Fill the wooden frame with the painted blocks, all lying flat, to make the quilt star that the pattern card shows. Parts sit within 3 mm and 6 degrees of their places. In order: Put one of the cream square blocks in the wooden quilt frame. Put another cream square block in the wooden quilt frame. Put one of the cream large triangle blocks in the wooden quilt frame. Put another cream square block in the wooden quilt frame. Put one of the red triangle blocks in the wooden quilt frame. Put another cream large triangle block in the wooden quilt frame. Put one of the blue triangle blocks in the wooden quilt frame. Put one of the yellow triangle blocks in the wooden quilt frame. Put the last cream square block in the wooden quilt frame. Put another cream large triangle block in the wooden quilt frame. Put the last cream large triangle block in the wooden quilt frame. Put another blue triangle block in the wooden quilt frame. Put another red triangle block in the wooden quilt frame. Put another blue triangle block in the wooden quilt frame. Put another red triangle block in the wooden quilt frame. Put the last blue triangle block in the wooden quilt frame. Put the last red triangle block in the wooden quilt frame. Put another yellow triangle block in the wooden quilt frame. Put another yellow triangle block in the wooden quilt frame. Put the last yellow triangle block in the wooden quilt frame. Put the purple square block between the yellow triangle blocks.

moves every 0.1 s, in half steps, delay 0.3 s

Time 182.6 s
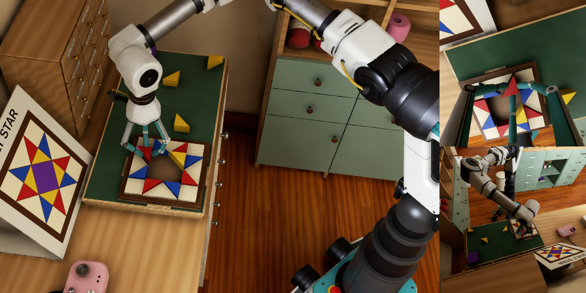C552 R472779455500600500579500561022t500483699i514508699m484509699e536678512

hold
hold
Ri491492497m509493497
hold
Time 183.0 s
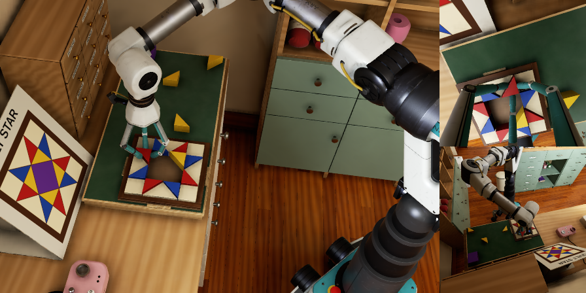C552 R471780456500600500579500561022t500483699i514508699m484509699e535679512

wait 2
Rt500504499i496496498m505497498
Rt500501500i499500500m501500500
Rt500499500i501501500m499501500
Rt500498500i501501500m499501500
Rt500498500i502501500m498501500
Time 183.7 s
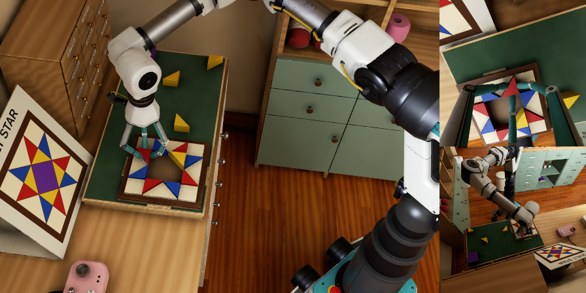C552 R471780456500600500579500561023t500482699i514508699m484509699e535679512

Rt500498500i503501500m498501500
hold
hold
R504490500i502501500
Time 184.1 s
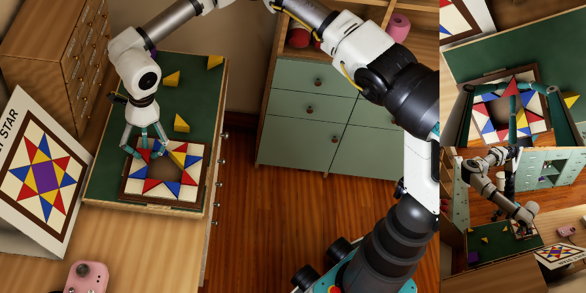C552 R471780456500600500579500561026t500480699i515510699m482510699e535679512

R504478500
R506464510500498500500i502501500
R510454527500494500500t500499500
R516458556500488500500e531438515
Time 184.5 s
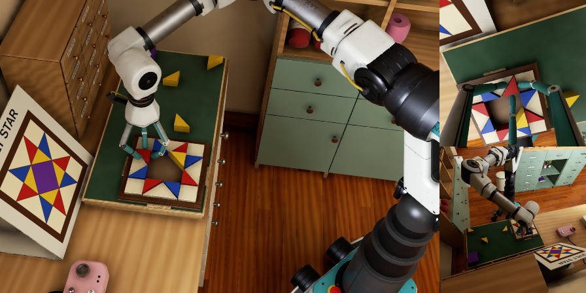C552 R471780456500600500579500561030t500479699i518511699m481511699e535679512

R522470594500480500500t500498500m499500500e548416520
R531484627500474500500
R535492647500470500500
R535494656500468500500
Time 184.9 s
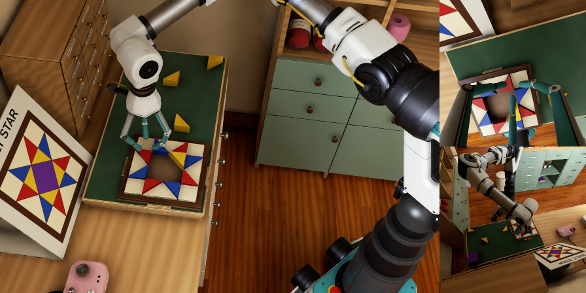C552 R472773462500600500576500566032t500478699i520512699m481511699e540670514

R536496658500466500500
R536496658500466500500
R537496657502466501500
R537496657502466501500
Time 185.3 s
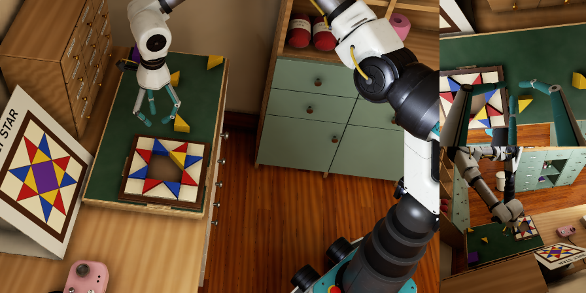C552 R477773482500600500565500576033t500477699i520512699m480511699e548660518

R537496657502466501500
R534502644500468500500
R530516620500474500500
R523524586500480500500
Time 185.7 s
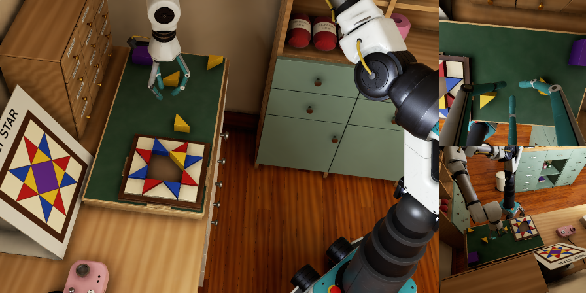C552 R482772507500600500550500587033t500477699i520512699m480511699e558655522

R514520551
hold
hold
hold
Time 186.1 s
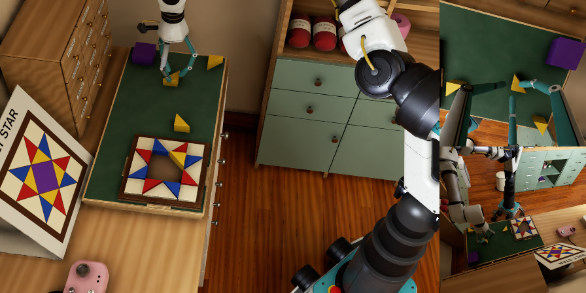C552 R486775525500600499538501593033t500477699i520512699m480511699e565656526

hold
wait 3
R502496496
hold
hold
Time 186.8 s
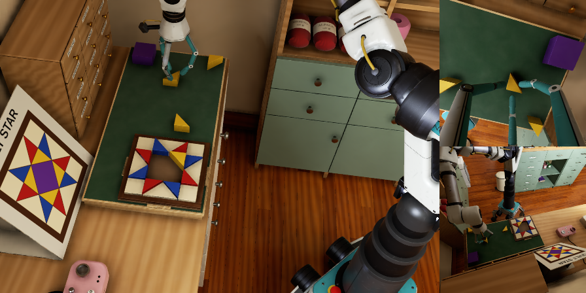C552 R486776527500600500536501593033t500477699i520512699m480511699e565657527

hold
R503498499
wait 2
R503508499
R502518496
R502522496
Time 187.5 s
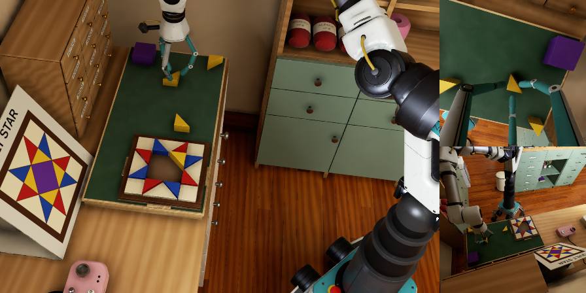C552 R486776527500600500536500593033t500477699i520512699m480511699e565657527

R502520496
R503512499
hold
R503500499
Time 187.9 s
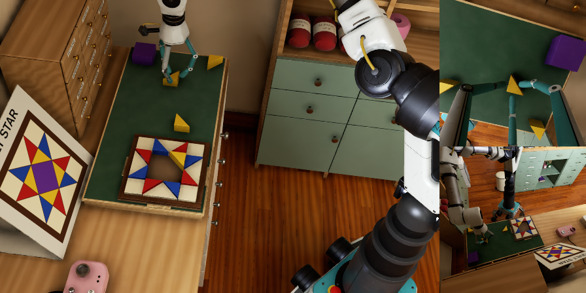C552 R486779527500600499536501593033t500477699i520512699m480511699e564658527

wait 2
Rt500504500i496498500m504498500
hold
Ri496498500
Rt500499500i499499500m501500500
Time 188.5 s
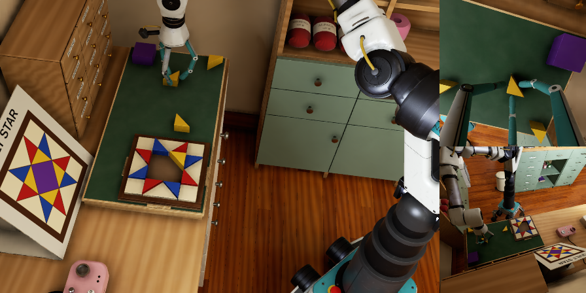C552 R486780527500600500536501593033t500477699i520512699m480511699e563659527

Rt500503499i494496498m506497498
Rt500507498i490494497m510494497
R503486499i490494497m510495497
R503466499t500507498i490495497
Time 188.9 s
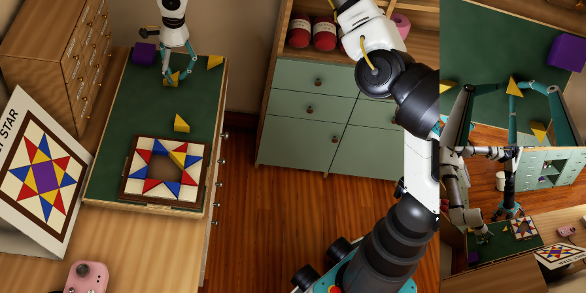C552 R486780527500600500536501593026t500480699i516510699m483509699e563659527

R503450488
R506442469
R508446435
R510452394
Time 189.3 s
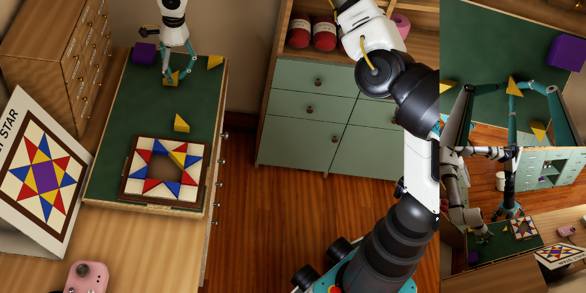C552 R486778527500600500536500593022t500482698i515508699m485508699e565657527

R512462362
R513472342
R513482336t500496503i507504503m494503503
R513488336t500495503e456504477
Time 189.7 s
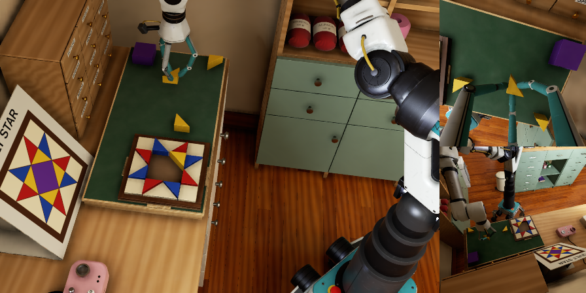C552 R487770516500600500536500593014t500485697i511507698m489506698e565652524

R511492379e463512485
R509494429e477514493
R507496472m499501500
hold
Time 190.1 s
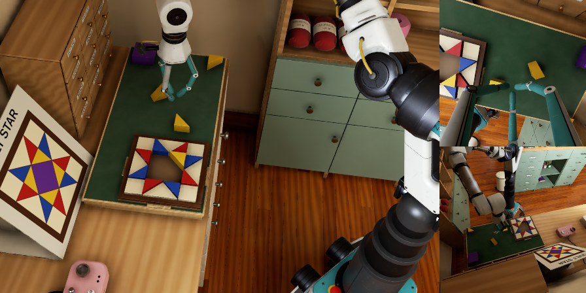C552 R488768494500600500536500593017t500484699i512507699m488507699e562649521

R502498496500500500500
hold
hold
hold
